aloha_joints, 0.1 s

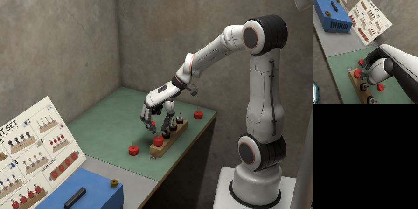R joints 47 3 126 36 56 -116, 456 -221 125, 1 1 -100, 94 35 2, 19, tips 21 46 176, 33 86 178, 9 87 177, -14 57 94, -30 55 84. Torso joints 568. Base. Camera 115 1012 959, 24 -84 -49, -96 -27 -1
[0.815, 0.048, 2.199, 0.627, 0.970, -2.027, 0.14, 0.021, 0.046, 0.176, 0.033, 0.086, 0.178, 0.009, 0.087, 0.177, -0.014, 0.057, 0.094, -0.030, 0.055, 0.084, 0.568, 0.000, 0.000, 0.000]

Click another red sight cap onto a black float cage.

[0.759, 0.045, 2.159, 0.605, 0.942, -1.892, 0.15, 0.021, 0.046, 0.176, 0.033, 0.086, 0.178, 0.009, 0.086, 0.178, -0.014, 0.056, 0.093, -0.030, 0.055, 0.084, 0.568, 0.000, 0.000, 0.000]
